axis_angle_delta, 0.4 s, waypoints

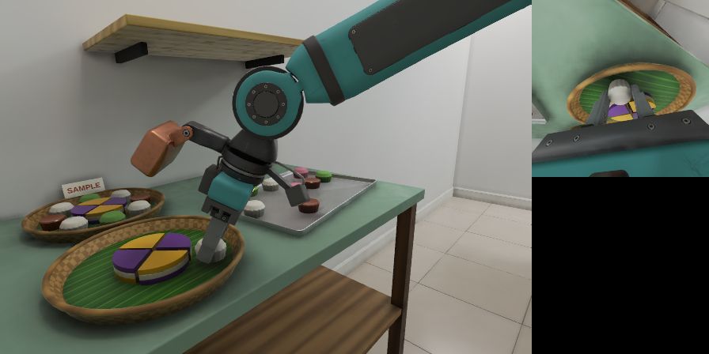R 521 467 33, 31 31 -90, -71 70 0, 39. Camera 144 637 241, 78 -57 -25, -60 -80 -4

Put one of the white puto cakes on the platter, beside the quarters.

position: 0.0 0.0 -0.8; rotation: 0.68 -0.73 -0.06 0.1; gripper: 5.4
